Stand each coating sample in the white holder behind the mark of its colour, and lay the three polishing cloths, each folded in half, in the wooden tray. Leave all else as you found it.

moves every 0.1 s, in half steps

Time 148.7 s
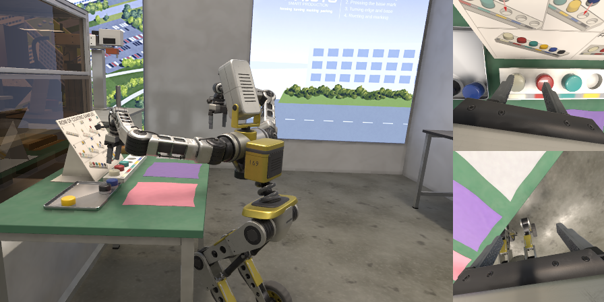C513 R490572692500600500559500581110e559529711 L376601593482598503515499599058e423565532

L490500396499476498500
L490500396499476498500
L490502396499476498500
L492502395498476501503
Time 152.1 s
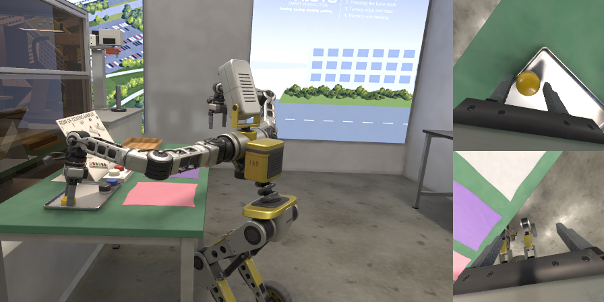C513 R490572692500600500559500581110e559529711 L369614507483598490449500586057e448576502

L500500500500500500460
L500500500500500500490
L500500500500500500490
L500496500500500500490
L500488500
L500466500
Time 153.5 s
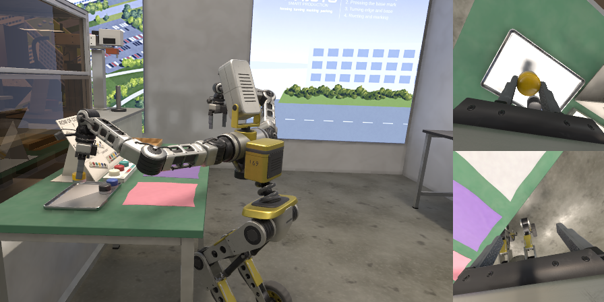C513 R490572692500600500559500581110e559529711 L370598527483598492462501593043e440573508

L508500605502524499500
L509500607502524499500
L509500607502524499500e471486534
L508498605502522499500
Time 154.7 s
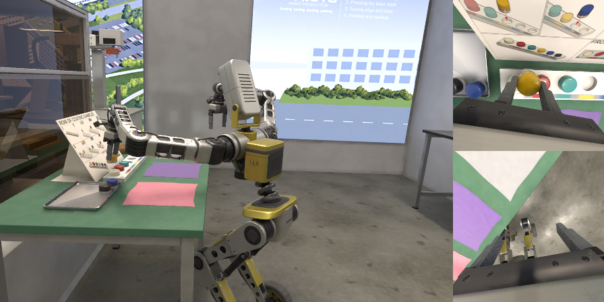C513 R490572692500600500559500581110e559529711 L375598597482598502515500599043e420566540

L508500605501524502500
L508500605501522502500
L507498604501522502500
L507498604501524502500
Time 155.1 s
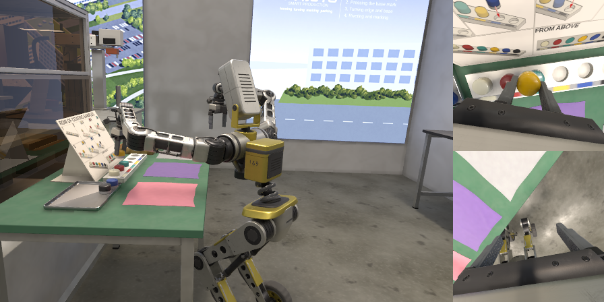C513 R490572692500600500559500581110e559529711 L376598620483598506532500595043e417565558

L508502601501522502500
L507512587501518502500e506494571
L506522567502514503500
L502530538502510503500
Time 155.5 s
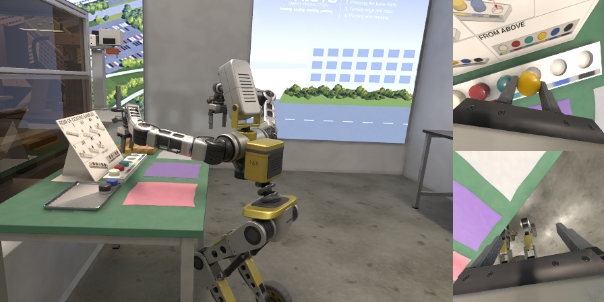C513 R490572692500600500559500581110e559529711 L378600642483598509547500588043e417564574

L500536516
L500528504
L501514502
hold
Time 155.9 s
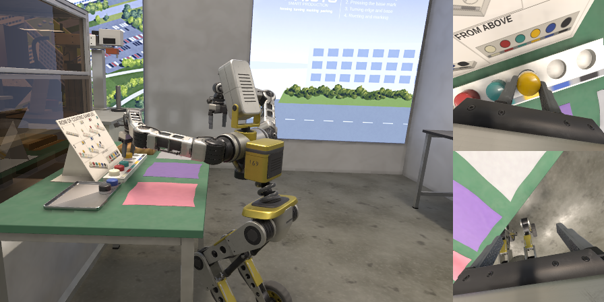C513 R490572692500600500559500581110e559529711 L378606645482598510549500587043e417567575

hold
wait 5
L499500498
L499504498
L500512500
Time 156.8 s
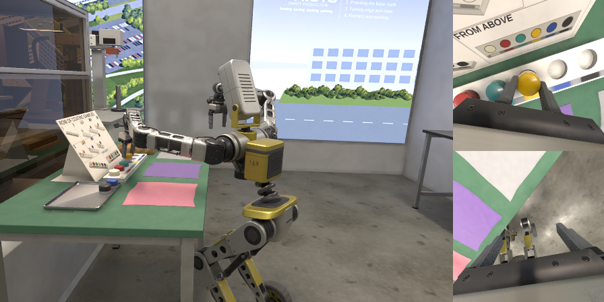C513 R490572692500600500559500581110e559529711 L378607644483598510549500587043e417567574

L500518500
L500520500
L500520500
L502516499
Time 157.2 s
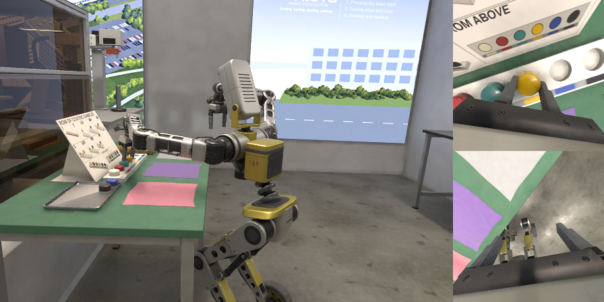C513 R490572692500600500559500581110e559529711 L378612644482598510549500587043e417570574

L502508499
L500502500
L500500500500500500515
L500500500
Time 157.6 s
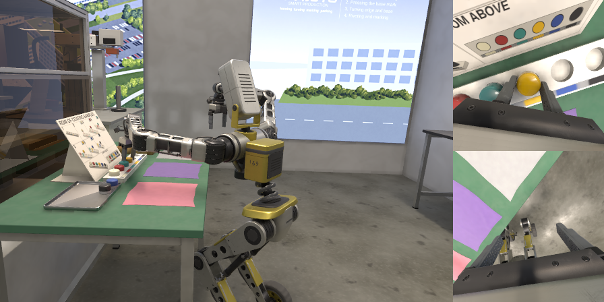C513 R490572692500600500559500581110e559529711 L378613644482598510549500587058e417570574

hold
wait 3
L500496500
L500488500
L500470500
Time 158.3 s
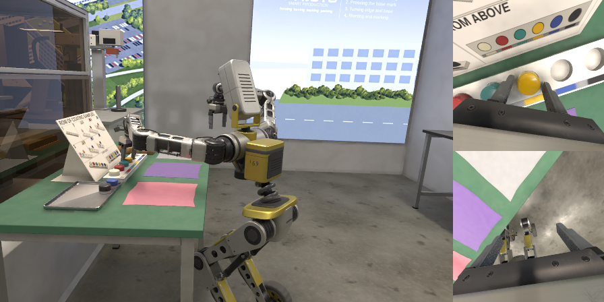C513 R490572692500600500559500581110e559529711 L378611644482598510549500587058e417570574

L501454495500498500500
L502450480499492498500
L503458463499484498500
L505476443499476498500e497486453
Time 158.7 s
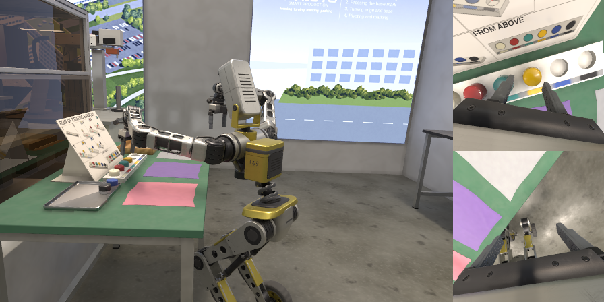C513 R490572692500600500559500581110e559529711 L378603641483598509545500589058e417566572

L507492428499472498500e496492437
L509500419499468498500
L509502419497466499500
L509502419497466499500
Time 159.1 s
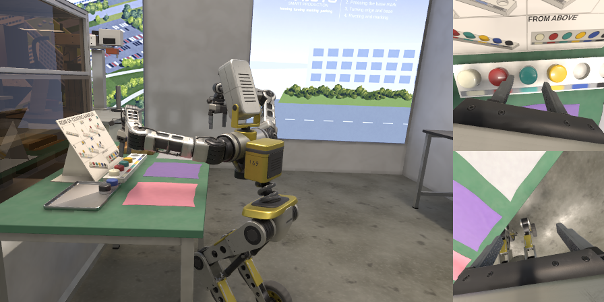C513 R490572692500600500559500581110e559529711 L380601623482598503521500598058e417565557

L509500419499466498500
L508500418499466498500
L508502418498468501503
L509502419498468501500
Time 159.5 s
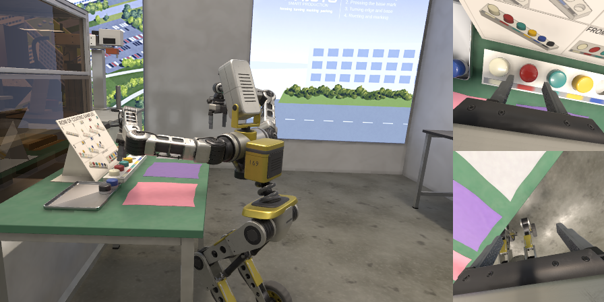C513 R490572692500600500559500581110e559529711 L382601605481598498495501600061e419567542

L509502419498466501500
L508502418498466501500
L508502418498466501500
L509502419499466503500
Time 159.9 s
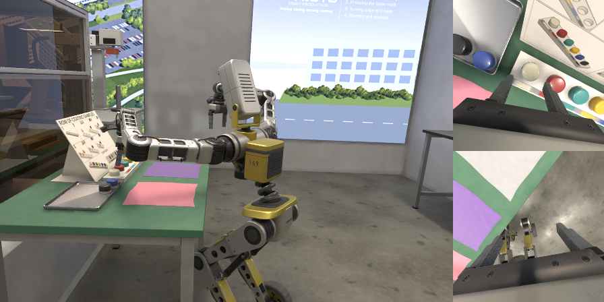C513 R490572692500600500559500581110e559529711 L384601587481598493470501595061e424569529

L509502419499468503500
L509502419499468503500
L509502422498468504500
L508500429498472504500
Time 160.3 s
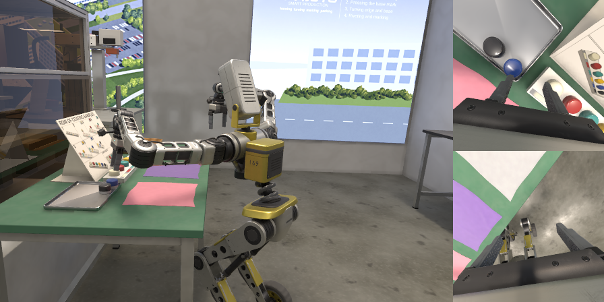C513 R490572692500600500559500581110e559529711 L387602569481597487447501585061e432572517

L507500442499476503500
L503500463499484503500
L501500483
L499500494500498500500
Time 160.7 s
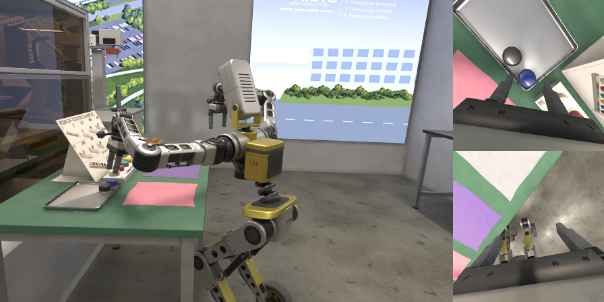C513 R490572692500600500559500581110e559529711 L388602561480597485437500578061e436573512

L499500498
hold
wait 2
L500504500
L500512500
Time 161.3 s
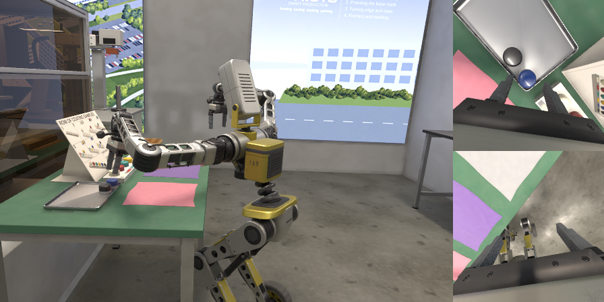C513 R490572692500600500559500581110e559529711 L387602560481597485437500577061e436573512

L500528500
L500540500
L500546500
L500542500
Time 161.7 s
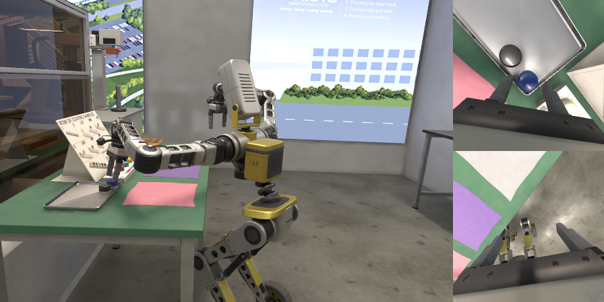C513 R490572692500600500559500581110e559529711 L387610560481597485437500577061e437574511

L500528500
L501514502
L501506502
L500502500
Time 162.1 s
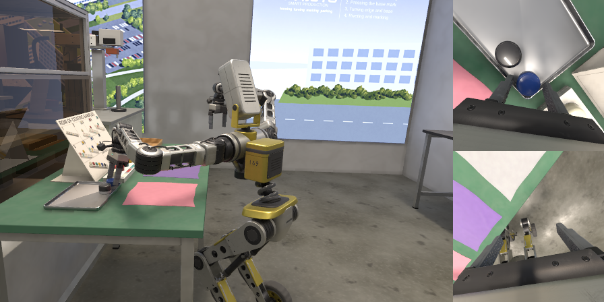C513 R490572692500600500559500581110e559529711 L388614561481597485437500577061e438575510

hold
hold
L500500500500500500460
L500500500500500500460
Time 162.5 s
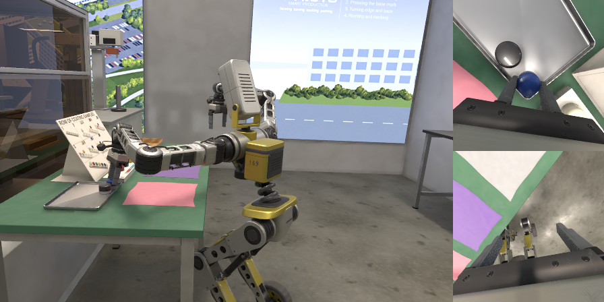C513 R490572692500600500559500581110e559529711 L388614560481597485437500577044e438575510

L500500500500500500460
L500500500500500500490
L500498500500500500490
L500496500500500500490
L500486500
L501466502
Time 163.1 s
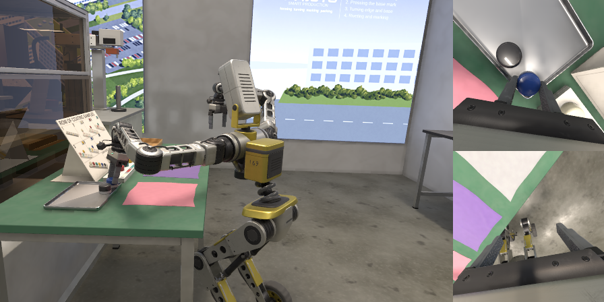C513 R490572692500600500559500581110e559529711 L388612560481597485437500577044e438575510

L499446503
L498436513500504500500
L498438524499510498500e479480527
L495458550499518498500e471476537
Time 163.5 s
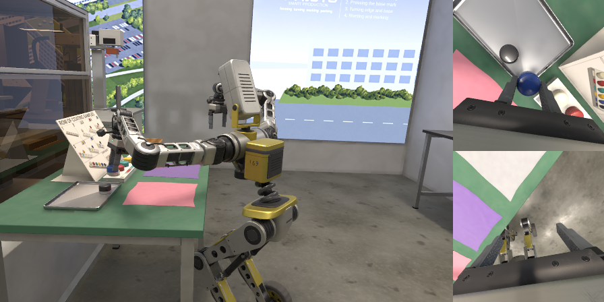C513 R490572692500600500559500581110e559529711 L387601563481597485440500580044e434572514

L493478572501526497500
L492494587502530496500
L491498592502532496500
L492498594501534497500
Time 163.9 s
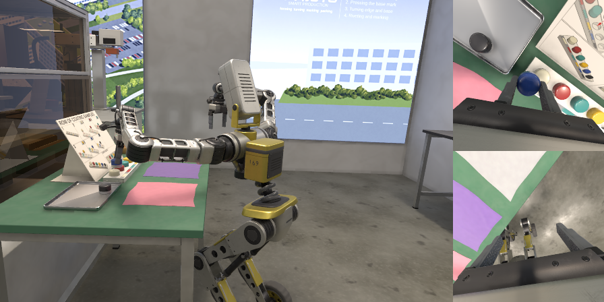C513 R490572692500600500559500581110e559529711 L385598584481598491461501592044e426569526

L492500594502536499500
L492500594502536499500
L490498595502534499500e476488568
L490498595502534499500e480486571
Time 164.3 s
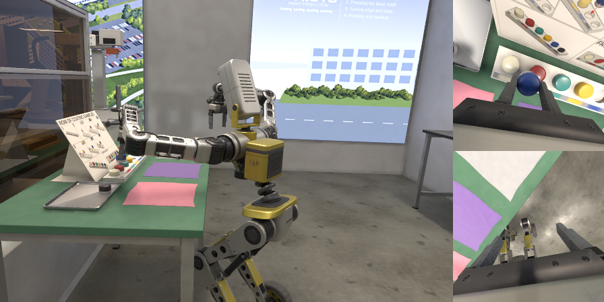C513 R490572692500600500559500581110e559529711 L383598605481598497487501599044e420566541

L492498594503534501500e485488568
L491500592501534502500
L491500592501534502500
L492498594501534502500
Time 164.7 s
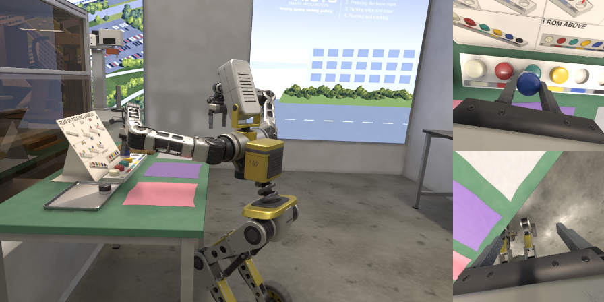C513 R490572692500600500559500581110e559529711 L381598625480598503514500599044e417564557

L492498594502534503500
L492500594502534503500
L491500592502534503500
L489498593502534503500
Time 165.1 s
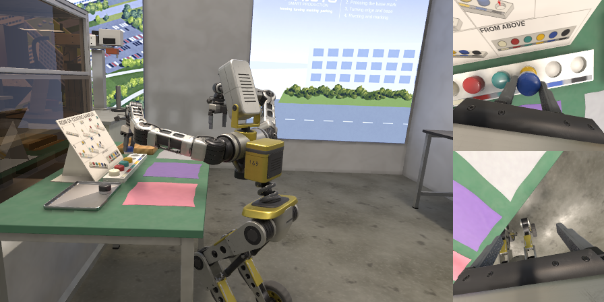C513 R490572692500600500559500581110e559529711 L379598643480598508536499593044e418564575

L490500591503534505500
L494510579501528506500
L494520562500522504500
L495532538501514502500
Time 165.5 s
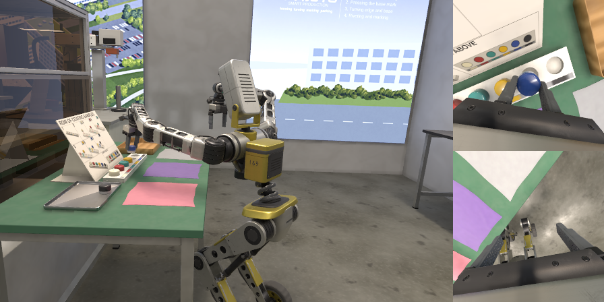C513 R490572692500600500559500581110e559529711 L377601662480597513556500583044e423564592

L498538515501506502500e500514504
L499528503e496508493
L500512500
L500504500
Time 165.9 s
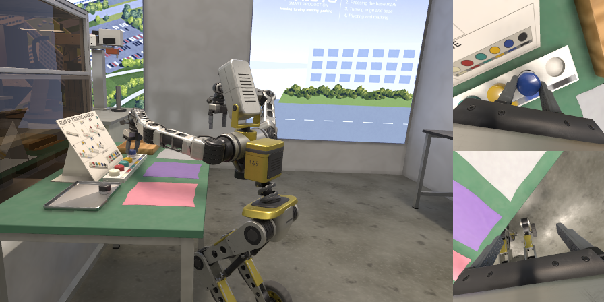C513 R490572692500600500559500581110e559529711 L377606663479597514557500582044e422566593

hold
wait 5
L500500500
L500504500
L500512500
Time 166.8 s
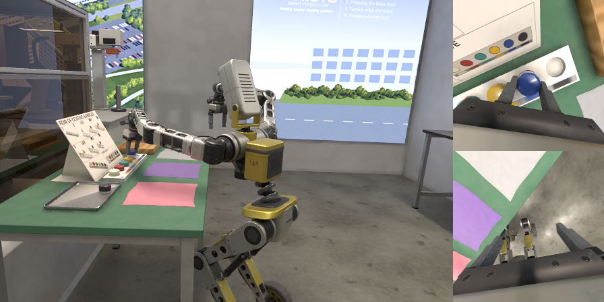C513 R490572692500600500559500581110e559529711 L377607663479597514557500582044e422567593

L502518499
L502520499
L500520500
L500514500
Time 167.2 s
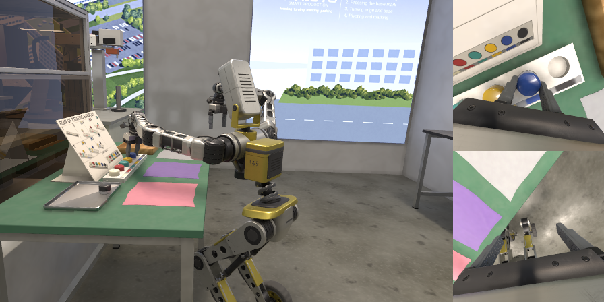C513 R490572692500600500559500581110e559529711 L377611663479597514557500582044e422569592

L500508500
hold
L500500500500500500515
L500500500
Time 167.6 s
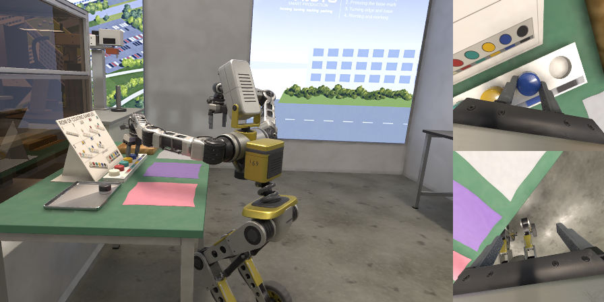C513 R490572692500600500559500581110e559529711 L377612663479597514557500582057e422570592

hold
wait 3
L500496500
L500488500
L501468497
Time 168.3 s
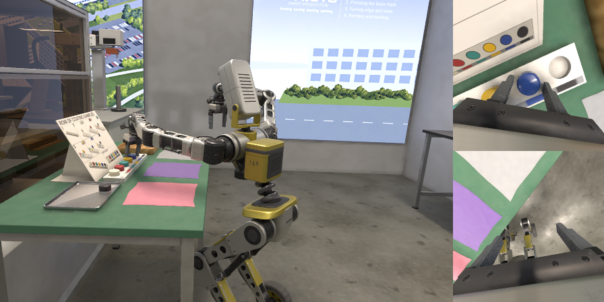C513 R490572692500600500559500581110e559529711 L377611663479597514557500582059e422569592

L500454493
L502452476500494500500
L502458454499488503500
L505476427499484503500
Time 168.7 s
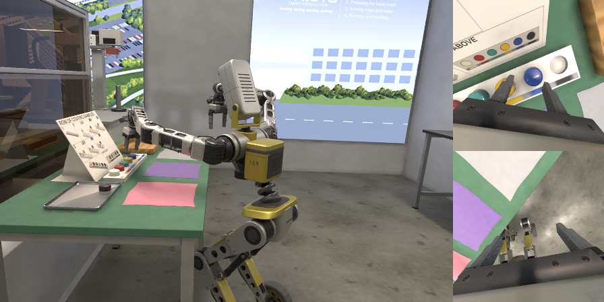C513 R490572692500600500559500581110e559529711 L378603659479597513555500584059e420565587

L506492407498480504500e477492404
L506500398498478504500
L506502395498476504500
L506502395499476503500
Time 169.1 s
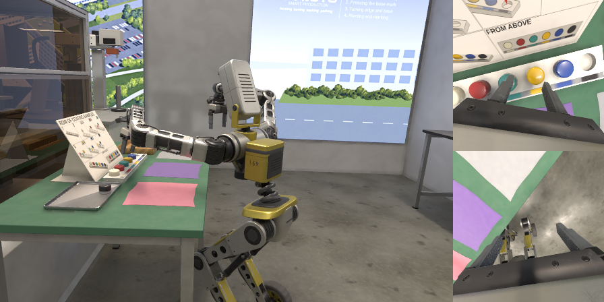C513 R490572692500600500559500581110e559529711 L379600639473596509542503591059e417565565

L508502394499476503500
L508502394499478505500
L506504395499478505500
L506504395499476505500
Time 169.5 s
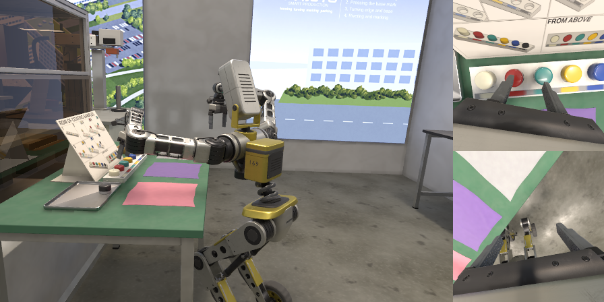C513 R490572692500600500559500581110e559529711 L381601616468595504525505597059e419567545

L506502395500476504503
L506502395500478504500
L507502397500478507500
L507502397500478507500
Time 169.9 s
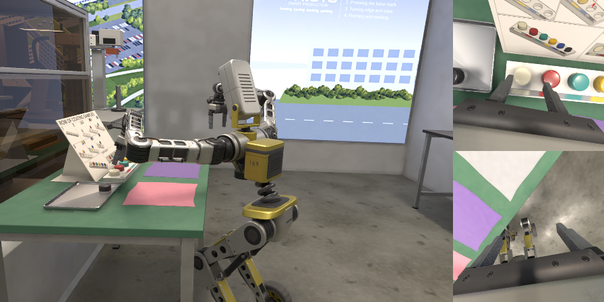C513 R490572692500600500559500581110e559529711 L383601590463593497505505600062e426570526

L506502395501478506500
L506502395502478508500
L507500397501478509500
L507500397501478509500
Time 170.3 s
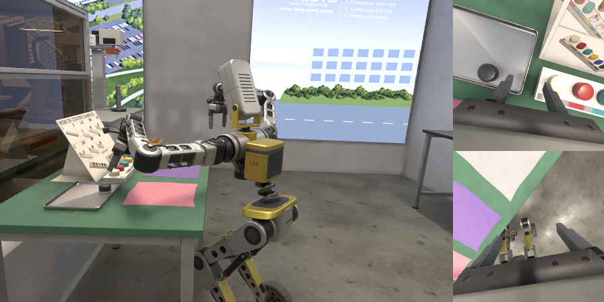C513 R490572692500600500559500581110e559529711 L384602570459591493490503599062e438574510

L507502400502478508500
L506502410502480508500
L505502427501484506500
L502500454
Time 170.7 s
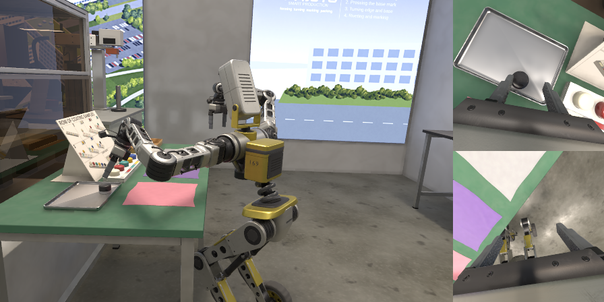C513 R490572692500600500559500581110e559529711 L386602547454588487474500596062e452577499

L501500478501496502500
Re498500501 L500500493e502508499
hold
hold
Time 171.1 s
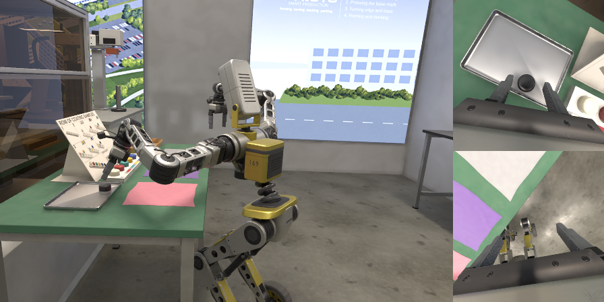C513 R490572692500600500559500581110e559529711 L386602544454588487472499596062e453578498

hold
hold
L500504500
L500512500
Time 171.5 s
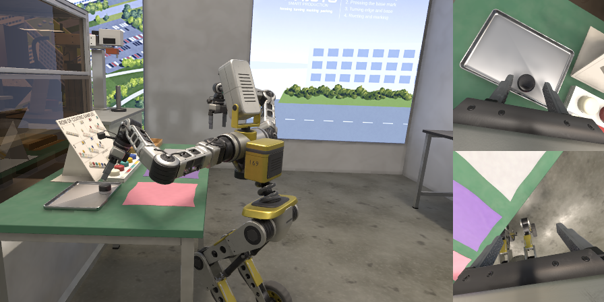C513 R490572692500600500559500581110e559529711 L386602545454588487472499596062e453578498

L499526498
L499538498
L500544500
L500542500
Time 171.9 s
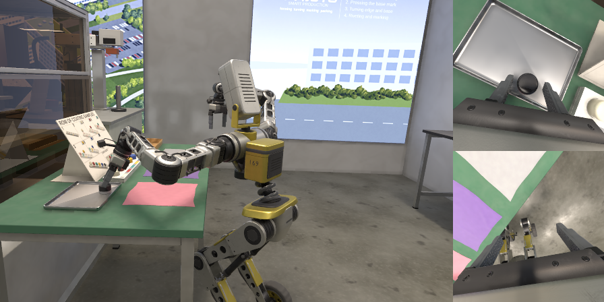C513 R490572692500600500559500581110e559529711 L386611544454588487472500596062e456578497

L500528500
L500514500
hold
hold
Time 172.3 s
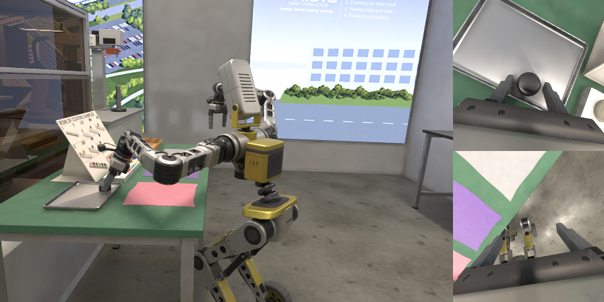C513 R490572692500600500559500581110e559529711 L386614544454588487472499596062e456578497

hold
L500500500500500500460
L500500500500500500460
L500500500500500500460
